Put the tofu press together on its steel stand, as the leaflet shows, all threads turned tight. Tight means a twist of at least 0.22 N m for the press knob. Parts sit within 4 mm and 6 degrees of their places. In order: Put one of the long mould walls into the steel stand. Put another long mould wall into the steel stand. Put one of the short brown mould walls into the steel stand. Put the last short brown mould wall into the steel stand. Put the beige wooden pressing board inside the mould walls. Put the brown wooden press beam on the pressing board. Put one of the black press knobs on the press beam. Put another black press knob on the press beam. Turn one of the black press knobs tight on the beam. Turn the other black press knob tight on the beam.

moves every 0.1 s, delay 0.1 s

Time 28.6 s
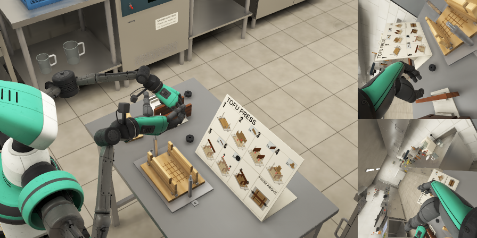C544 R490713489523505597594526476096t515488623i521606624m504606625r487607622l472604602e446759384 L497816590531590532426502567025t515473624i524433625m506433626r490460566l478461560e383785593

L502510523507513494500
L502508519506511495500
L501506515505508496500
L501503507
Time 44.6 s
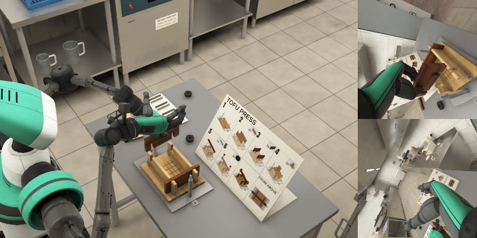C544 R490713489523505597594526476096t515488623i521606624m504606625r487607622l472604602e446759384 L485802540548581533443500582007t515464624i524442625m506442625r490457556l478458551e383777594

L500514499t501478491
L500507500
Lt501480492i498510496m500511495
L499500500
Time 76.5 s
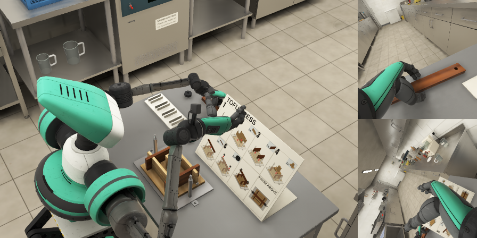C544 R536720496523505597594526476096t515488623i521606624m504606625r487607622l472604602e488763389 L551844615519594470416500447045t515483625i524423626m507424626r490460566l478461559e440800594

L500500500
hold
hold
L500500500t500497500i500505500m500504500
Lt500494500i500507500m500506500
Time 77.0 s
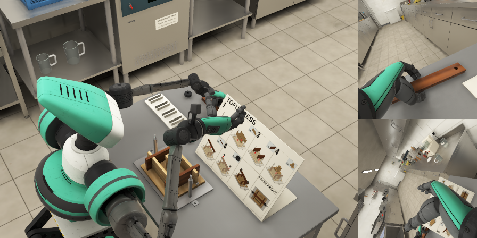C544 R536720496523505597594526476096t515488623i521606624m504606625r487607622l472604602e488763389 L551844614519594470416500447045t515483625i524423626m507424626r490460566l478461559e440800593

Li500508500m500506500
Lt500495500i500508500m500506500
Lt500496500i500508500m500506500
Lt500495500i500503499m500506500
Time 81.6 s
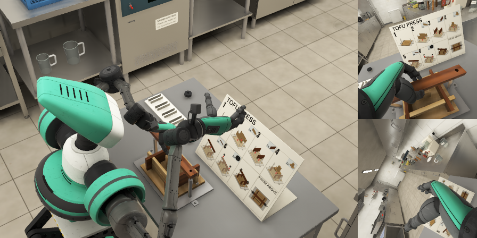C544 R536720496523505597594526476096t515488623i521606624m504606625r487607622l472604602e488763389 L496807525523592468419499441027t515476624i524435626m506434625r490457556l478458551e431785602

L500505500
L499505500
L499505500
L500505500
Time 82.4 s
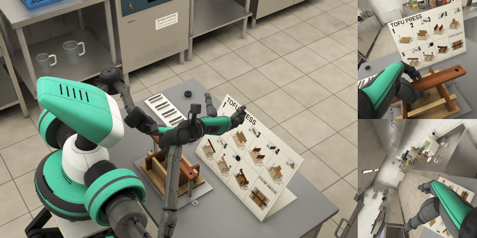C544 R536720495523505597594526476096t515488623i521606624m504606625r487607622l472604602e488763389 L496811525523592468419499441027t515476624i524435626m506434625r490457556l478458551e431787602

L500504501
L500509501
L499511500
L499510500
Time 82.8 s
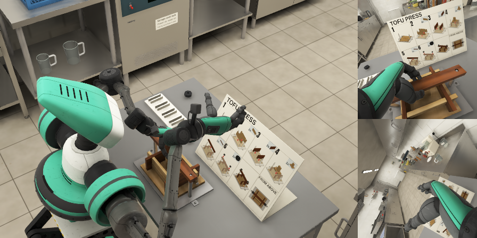C544 R536720495523505597594526476096t515488623i521606624m504606625r487607622l472604602e488763389 L496814525523592468419499441027t515476624i524435626m506434625r490457556l478458551e430788602

L500505500
hold
Li498514496m500509498
hold
L500501499t502481495i498510497m500507498
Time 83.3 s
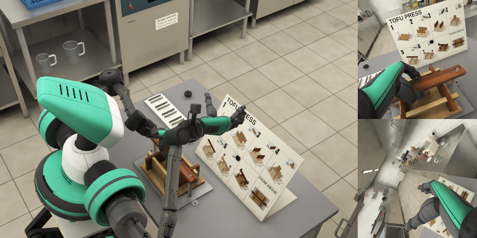C544 R536720495523505597594526476096t515488623i521606624m504606625r487607622l472604602e488763389 L496816525523592468419499441027t515476624i524435626m506434625r490457556l478458551e430790602

Lt500494499i499504499m499502499
L500500500t500501500i500499500m499500499
L500499500t500501500i500499500m500499499
L500498500t500501500i500498500m500498500
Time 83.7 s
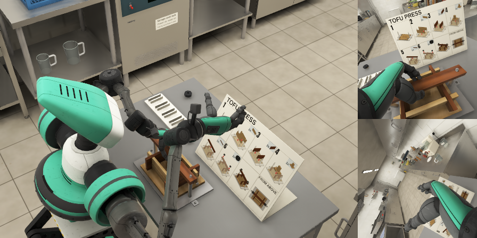C544 R536720495523505597594526476096t515488623i521606624m504606625r487607622l472604602e488763389 L496816525523592468419499441030t515478625i524434626m506434625r490457556l478458551e430790602

L500494501t500502500i500498500m500497500
L500490503t500505500i500493500m500494500r500501501l500501501e499492501
L501486510501498500500t501508499i500489499m500491500r500501502l501502504e495490504
L502485519502497501500t501505499i500491499r500502506l500501503e491491506
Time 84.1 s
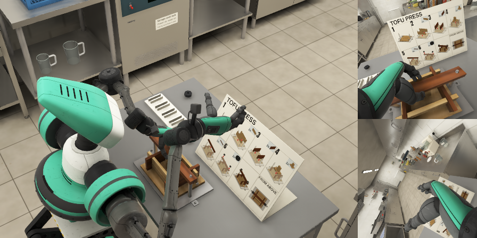C544 R536720495523505597593526476096t515488623i521606624m504606625r487607622l472604602e488763389 L496813526523592468419499441038t514482625i524429626m506429625r490457556l478458552e430788603

L504487531502496502500t500501500i500496500r500501504l501502505e484493508
L506491540503495503500r500502506l500500503e479496511
L507494546503493503500r500501505l500500503e477497511
L507497549504493503500t500499500r500501503l500500502e477497510
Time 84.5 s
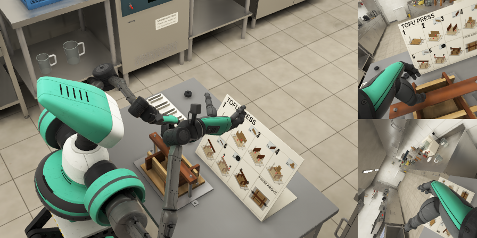C544 R536720495523505597594526476096t515488623i521606624m504606625r487607622l472604602e488763389 L498808540522594473423499436047t515485624i524423626m506423625r490460563l478460557e424785606

L507499550504493503500r500500502
L507499551504493503500
L507501551504492503500l501500501
L507504551504492503500
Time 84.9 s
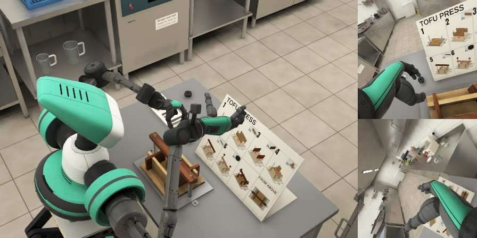C544 R536720495523505597594526476096t515488623i521606624m504606625r487607622l472604602e488763389 L501808560520596479430499429046t515484624i524423626m506423625r490460565l478460558e414785610

L507507550503493503500
L507508549503493503500l500501501
L507509550503492504500
L507510550504492504500e496499501
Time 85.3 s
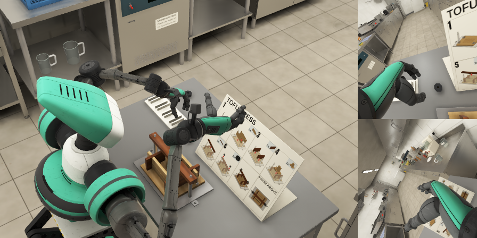C544 R536720496523505597594526476096t515488623i521606624m504606625r487607622l472604602e488763389 L504811584517598486439499421046t515484624i524423626m506423625r490460566l479461559e408786612

L507511549504493504500e496499501
L507512549503493503500e499501500
L507514548503493503500e501502500
L507516547503493503500
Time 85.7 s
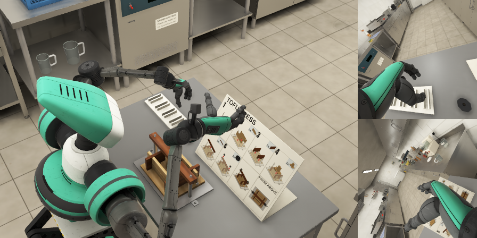C544 R536720495523505597594526476096t515488623i521606624m504606625r487607622l472604602e488763389 L507816606512599492448499415046t515484624i524423626m506423625r490460566l478461560e407786612

L507518546503493504500
L507519546503492504500
L507520546503492504500
L507521545502493504500
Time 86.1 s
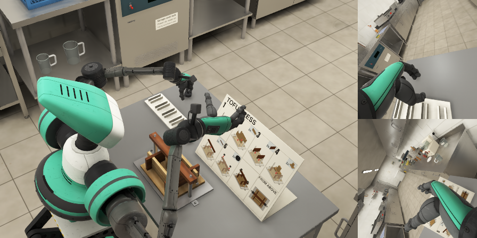C544 R536720496523505597593526476096t515488623i521606624m504606625r487607622l472604602e488763389 L509824626506600496458499409046t515484624i524423626m506423625r490460566l478461560e410788611

L507520543502494503500
L507518539503494503500
L506515532503495502500
L504511523502496502500
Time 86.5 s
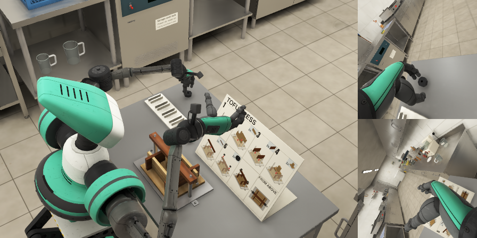C544 R536720496524505597593526476096t515488623i521606624m504606625r487607622l472604602e488763389 L512832645501600499466500406046t515484624i524423626m506423625r490460566l478461560e417790609

L502506512
hold
hold
L500499500
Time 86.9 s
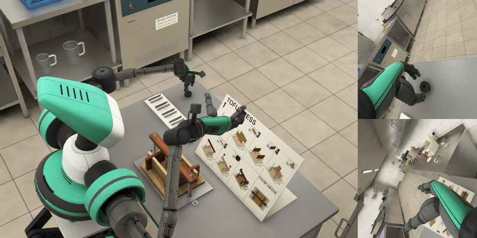C544 R536720496523505597593526476096t515488623i521606624m504606625r487607622l472604602e488763389 L513834649499600500468500405046t515484624i524423626m506423625r490460566l478461560e421791607

Le500496500
hold
hold
L499508499
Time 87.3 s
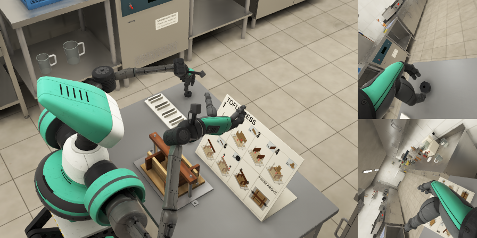C544 R536720495523505597594526476096t515488623i521606624m504606625r487607622l472604602e488763389 L513834649499600501469501405046t515484624i524423626m506423625r490460566l478461560e421790607

L499515499500499499500
L499518499
L500515500
L500512500
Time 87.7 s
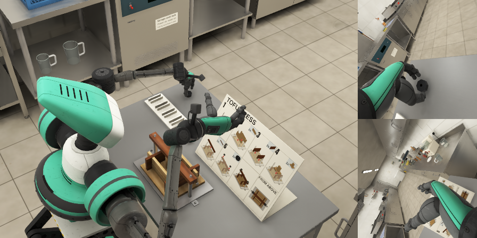C544 R536720496523505597594526476096t515488623i521606624m504606625r487607622l472604602e488763389 L512840649500600501469501405046t515484624i524423626m506423625r490460566l478461560e420792607

L500509499
hold
hold
hold
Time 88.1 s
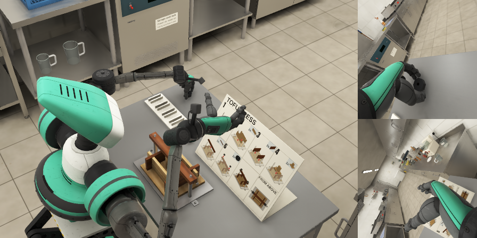C544 R536720496523505597594526476096t515488623i521606624m504606625r487607622l472604602e488763389 L512843649500600501469501405046t515484624i524423626m506423625r490460566l478461560e420794607

L500500500t500495500i500506499m500505500
L500501500
Lt500495500i500506500m500505500
Lt500496500i500504500m500505500
Lt500496500i500504500m500505500
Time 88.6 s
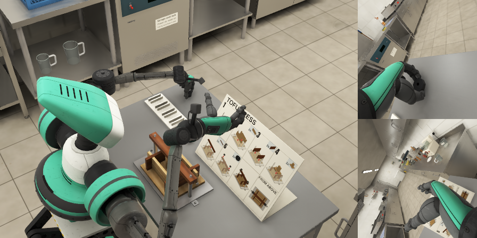C544 R536720496523505597594526476096t515488623i521606624m504606625r487607622l472604602e488763389 L512844649500600501469501405035t515479624i524429625m506428625r490460566l478461560e420794607

Lt500496500i500505500m500505500
Lt500499500i499500500m500501500
Lt501492498i499503499m500503498r500500499l500500499
Lt501484496i499506498m500506497r500500497l501500497
L499499500t501481495i499509498m500508497
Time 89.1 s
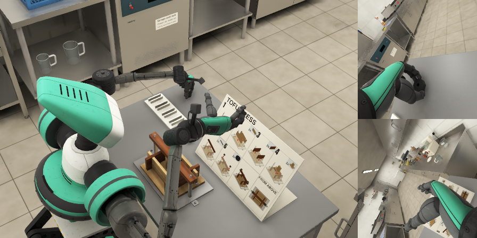C544 R536720495523505597594526476096t515488623i521606624m504606625r487607622l472604602e488763389 L512844649500600501469501405032t515478625i524431625m506431625r490460566l478461560e420794607

L499493500r500500497l501499497
L500486500t501482496i499509498m500509498r500500497l501499497
L500478500
L500474500t501488497i499506498m500507498r500500497l500500498
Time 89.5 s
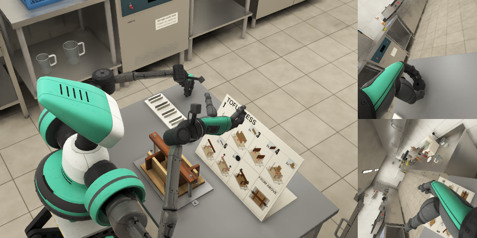C544 R536720496523505597594526476096t515488623i521606624m504606625r487607622l472604602e488763389 L512841649500600501469501405030t515476624i524432625m506431625r490460562l479460556e420793607

L500474500l500500498
L500477500i499506499r500499497l500500498
L500484500l500499498
L500491500
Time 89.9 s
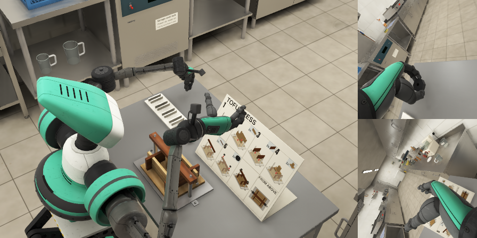C544 R536720495523505597594526476096t515488623i521606624m504606625r487607622l472604602e488763389 L512831649500600501469501405030t515477624i524432625m507431625r490460559l479460553e421790608

Lt500487498r499499499l500499499e500495500
hold
hold
Lr500499499l500499499
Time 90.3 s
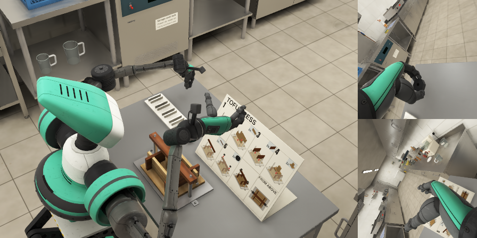C544 R536720496523505597594526476096t515488623i521606624m504606625r487607622l472604602e488763389 L512828649500600501469501405030t515477624i524432625m507431625r490459557l478459552e421788608

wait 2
R499498499 L500498500
R499494499e497494499 L500493500e500500498
R498489499e495487498 L500487499e501498496
R498484499e493481496 L499482499e501493494
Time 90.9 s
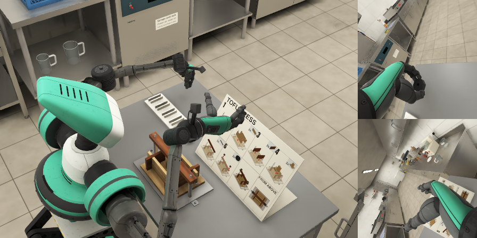C544 R536719495523505597593526476096t515488623i521606624m504606625r487607622l472604602e487762389 L512827649500600501469501405030t515477625i524432625m507431625r490458556l478458551e421788607

R498480498e491476496 L499479500e501489492
R498477498500500499500e490472496 L499476500500500499500e502487492
R499475500e489469497 L499475500e502484491
R500478500e491470497 L500478499e503482491
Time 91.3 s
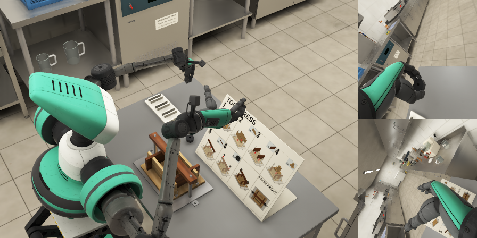C544 R535710495523504597594526476096t515488623i521606624m504606625r487607622l472604602e484752387 L512818649501600501469501405030t515477625i524432625m507431625r490458556l478458551e422784604

R500479500e492472497 L500480500501500500500e503481491
R500480500e493473498 L500479500e503480491
R500479500e493473498 L500479500e503480491
R500479500e493473498 L500479500e504480491
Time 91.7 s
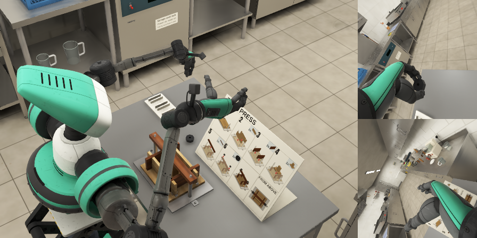C544 R535701495523504597594525476096t515488623i521606624m504606625r487607622l472604602e480739386 L512808649501600501469501405030t515477625i524432625m507431625r490458556l478458551e423775601

R500478500e493473498 L500479500e504479491
R501478500e494472499 L500478500e503478492
R501480500e495474499 L500480500e503479492
R500480500e495474499 L500480500e504479492
